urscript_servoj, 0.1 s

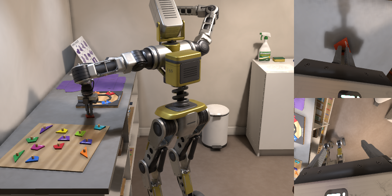R joints -30 133 49 103 -52 91 -138, 394 -249 355, 0 0 -100, 0 -100 0, 110. L joints 41 86 -67 115 -103 65 -13, 327 390 23, 4 -4 -100, -69 -72 0, 11. Torso joints 415. Base. Camera -1405 1116 794, 78 -51 -35, -56 -83 -3
servoj([-0.5229, 2.3252, 0.8538, 1.7956, -0.9134, 1.5828, -2.4127]) # right
rq_move(0) # right
servoj([0.7161, 1.5044, -1.1726, 2.0036, -1.8057, 1.1260, -0.2337]) # left
rq_move(230) # left
set_torso([0.415])
set_base([0.000, 0.000, 0.0000])

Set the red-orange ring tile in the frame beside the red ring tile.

servoj([0.7171, 1.5061, -1.1712, 2.0060, -1.8048, 1.1281, -0.2330]) # left
rq_move(255) # left
set_base([0.000, 0.000, 0.0003])
